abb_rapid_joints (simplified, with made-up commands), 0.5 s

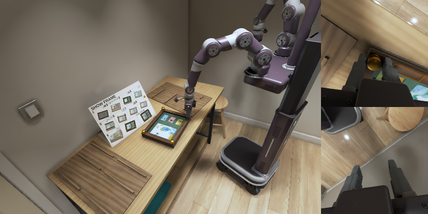R joints 18 9 7 135 1 29 -98, 314 -267 317, 1 0 -100, 98 -18 1, 50. L joints 51 49 41 71 0 19 164, 315 500 62, 0 0 -100, -58 82 0, 33. Torso joints 838. Base. Camera -347 1212 870, 65 -46 -60, -63 -77 -9
T_ROB_R: MoveAbsJ [17.7,9.0,7.1,134.9,0.6,28.6,-98.0], v10, fine, tool0;
T_ROB_R: g_MoveTo 50.4;
T_ROB_L: MoveAbsJ [50.8,49.1,40.6,71.0,0.2,19.1,164.4], v10, fine, tool0;
T_ROB_L: g_MoveTo 33.3;
Set_torso [837.6];
Set_base [0.0,0.0,0.0];

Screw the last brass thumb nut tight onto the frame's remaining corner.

T_ROB_L: MoveAbsJ [50.7,49.3,40.6,70.9,0.2,19.3,158.1], v10, fine, tool0;
T_ROB_L: g_MoveTo 15.3;
Set_base [0.0,0.1,0.0];
